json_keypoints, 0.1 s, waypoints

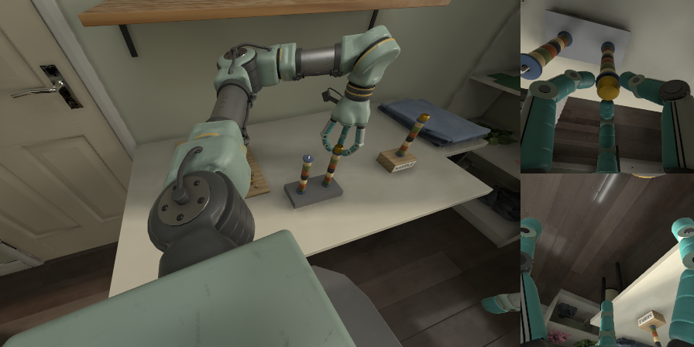R 451 -34 227, 0 0 -100, 0 100 0, 142, tips 0 -82 147, 71 41 147, -71 41 147. L 440 409 194, 0 0 -100, 78 62 0, 32, tips 0 24 146, 21 -12 147, -21 -12 147. Base. Head 67 46. Camera 56 77 552, 26 64 -72, 92 -38 0
{"right": {"points": [450.8, -33.4, 346.8, 450.5, -114.6, 226.9, 450.5, 47.5, 226.7], "thumb": [0.0, -81.8, 146.7], "index": [70.7, 40.8, 146.7], "middle": [-70.7, 40.8, 146.7]}, "left": {"points": [439.9, 409.1, 314.0, 460.1, 425.2, 194.0, 419.3, 392.8, 194.0], "thumb": [0.0, 24.0, 146.3], "index": [20.9, -12.2, 146.6], "middle": [-20.6, -12.2, 146.7]}, "base": [0.0, 0.0, 0.000], "head": [1.177, 0.799]}

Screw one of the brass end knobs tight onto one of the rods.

{"right": {"points": [450.8, -34.0, 346.9, 450.7, -115.1, 226.9, 450.6, 47.0, 226.9]}, "left": {"points": [440.0, 408.8, 313.5, 449.9, 432.4, 193.5, 429.8, 385.2, 193.5], "thumb": [0.0, 22.7, 146.3], "index": [20.5, -11.5, 146.5], "middle": [-19.8, -11.4, 146.6]}, "base": [0.0, -0.3, 0.000], "head": [1.159, 0.799]}
